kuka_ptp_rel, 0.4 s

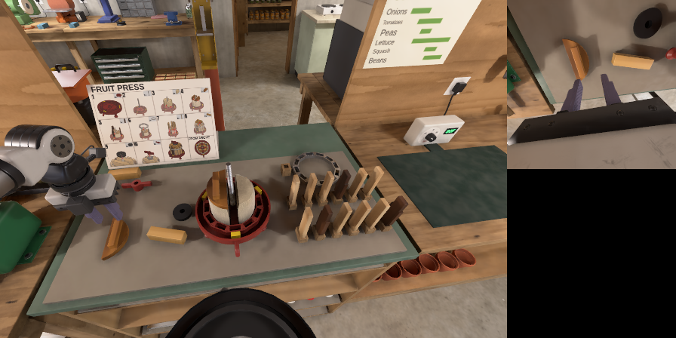R joints -100 108 89 113 73 84 -16, 572 300 1018, 0 0 -100, 7 -100 0, 35. Torso joints 676. Base. Camera 250 -11 1469, 69 -10 -72, -14 -99 0

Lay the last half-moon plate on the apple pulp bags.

PTP_REL {A1 -0.40, A2 -3.97, A3 6.02, A4 -1.46, A5 5.47, A6 -3.60, A7 1.78}
